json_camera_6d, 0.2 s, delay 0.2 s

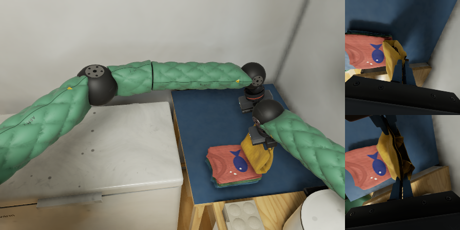R 333 108 914, 29 53 80, 95 -23 -19, 4. L 329 25 993, 30 75 59, 95 -24 -19, 5. Camera 945, 3 -69 -73
{"right": {"position": [0.333, 0.108, 0.914], "rotation": [-0.089, -0.817, 0.570, 0.954, -0.235, -0.187], "gripper": 0.004}, "left": {"position": [0.329, 0.025, 0.993], "rotation": [-0.001, -0.614, 0.789, 0.953, -0.241, -0.186], "gripper": 0.005}}

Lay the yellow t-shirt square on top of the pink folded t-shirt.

{"right": {"position": [0.294, 0.131, 0.928], "rotation": [-0.146, -0.805, 0.575, 0.886, -0.366, -0.286], "gripper": 0.000}, "left": {"position": [0.286, 0.047, 1.008], "rotation": [-0.008, -0.622, 0.783, 0.884, -0.371, -0.285], "gripper": 0.000}}
